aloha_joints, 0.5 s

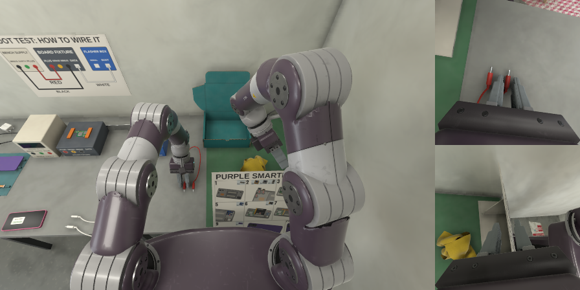R joints -14 30 3 111 154 -76 111, 337 -220 298, -44 -54 -71, -86 2 51, 30. L joints -9 66 13 79 4 47 4, 404 121 23, -42 2 -91, 4 100 0, 20. Torso joints 779. Base. Head -3 54. Camera 16 -4 845, 58 -3 -81, -5 -100 0
[-0.164, 1.153, 0.219, 1.382, 0.068, 0.818, 0.068, 0.21, -0.237, 0.517, 0.058, 1.929, 2.687, -1.324, 1.935, 0.32, 0.779, 0.000, 0.000, 0.000, -0.050, 0.949]

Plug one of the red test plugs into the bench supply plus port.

[-0.164, 1.173, 0.220, 1.366, 0.069, 0.812, 0.068, 0.21, -0.237, 0.517, 0.058, 1.929, 2.687, -1.324, 1.935, 0.32, 0.779, 0.000, 0.000, 0.000, -0.048, 0.949]
